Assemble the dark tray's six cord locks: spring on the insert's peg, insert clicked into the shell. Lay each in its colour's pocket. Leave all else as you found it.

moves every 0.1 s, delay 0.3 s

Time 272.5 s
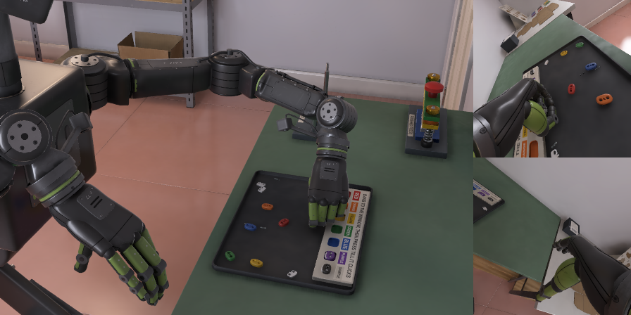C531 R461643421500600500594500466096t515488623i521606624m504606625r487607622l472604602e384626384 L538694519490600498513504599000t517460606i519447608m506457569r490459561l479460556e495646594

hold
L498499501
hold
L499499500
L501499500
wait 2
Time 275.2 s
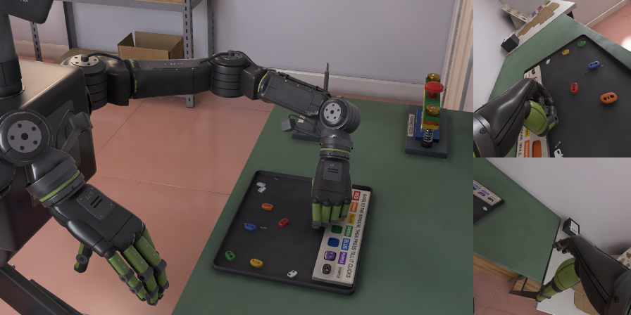C531 R461643421500600500594500466096t515488623i521606624m504606625r487607622l472604602e384626384 L539694518490600498514504599000t517460606i519447608m506456568r490459561l478460555e495646592

L502499499l500499498
hold
L501498501m500499498r500499498l500499498
hold
L500499500
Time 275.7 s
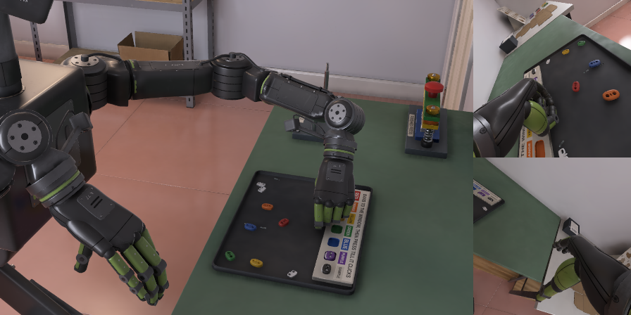C531 R461643421500600500594500466096t515488623i521606624m504606625r487607622l472604602e384626384 L540694518490599498517504599000t518460606i519447608m506456564r490458557l478459552e496647590

hold
L499499501
L498499501
L496499501
L495499502
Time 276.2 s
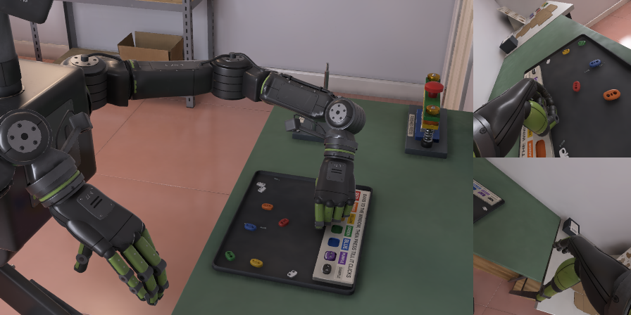C531 R461643421500600500594500466096t515488623i521606624m504606625r487607622l472604602e384626384 L540694518490599498517504599000t519460606i519447608m506455563r490457556l478458551e496647590

L495499502
L495499502
L495499501
L496498501
hold
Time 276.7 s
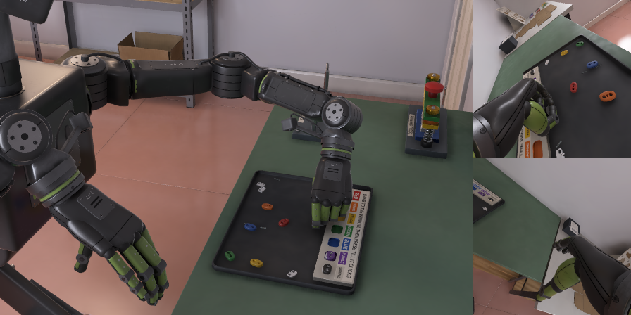C531 R461643421500600500594500466096t515488623i521606624m504606625r487607622l472604602e384626384 L539694518490600498517504599000t519460606i519447608m506455563r490457556l478458551e495647592

hold
hold
hold
hold
hold
